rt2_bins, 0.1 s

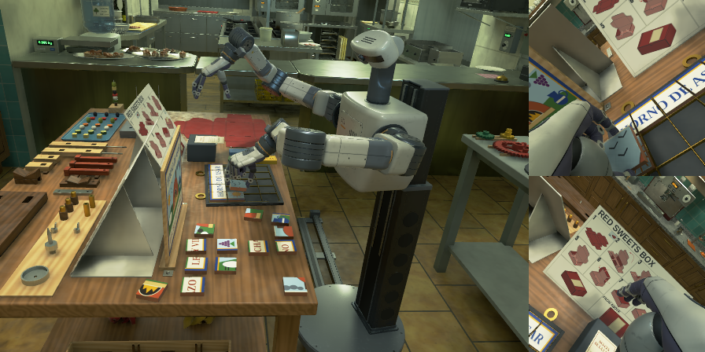R 534 -324 279, 0 0 -100, 100 0 0, 96, tips 15 -12 123, 21 106 124, 4 106 125, -13 107 122, -28 104 102. L 485 -34 63, 13 -1 -99, -99 9 -13, 32, tips 15 -14 124, 15 -77 125, 7 -45 63, -10 -42 57, -22 -42 51. Base. Camera 718 1161 667, -24 -87 -43, -97 23 6

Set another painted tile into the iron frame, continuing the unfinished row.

0 128 128 128 128 128 128 0 128 128 128 128 128 128 128 128 128 128 128 128 128 128 128 128 119 124 128 128 128 210 128 129 129 128 127 128 128 128 128 128 127 127 128 128 128 128 128 128
